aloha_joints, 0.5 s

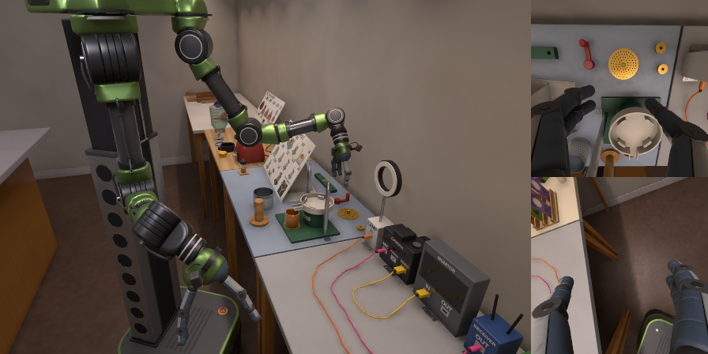R joints 46 -4 116 40 -69 100, 461 -518 200, 36 -36 -86, -89 -42 -19, 126, tips 0 -75 146, 12 74 147, -12 74 147. L joints 14 25 81 38 -90 107, 647 296 175, 7 4 -100, 45 -89 0, 69, tips 0 45 146, 12 -42 147, -12 -41 146. Torso joints 724. Base. Camera 679 -938 745, -25 87 -43, 96 27 0
[0.246, 0.433, 1.414, 0.660, -1.579, 1.863, 0.55, 0.000, 0.045, 0.146, 0.012, -0.042, 0.147, -0.012, -0.041, 0.146, 0.807, -0.078, 2.024, 0.701, -1.211, 1.754, 1.00, 0.000, -0.075, 0.146, 0.012, 0.074, 0.147, -0.012, 0.074, 0.147, 0.724, 0.000, 0.000, 0.000]

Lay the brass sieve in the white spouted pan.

[0.216, 0.501, 1.188, 0.542, -1.238, 2.179, 0.26, 0.000, 0.021, 0.142, 0.012, -0.022, 0.144, -0.012, -0.021, 0.144, 0.807, -0.078, 2.025, 0.702, -1.212, 1.754, 1.00, 0.000, -0.075, 0.146, 0.012, 0.074, 0.147, -0.012, 0.074, 0.147, 0.724, 0.000, 0.000, 0.000]
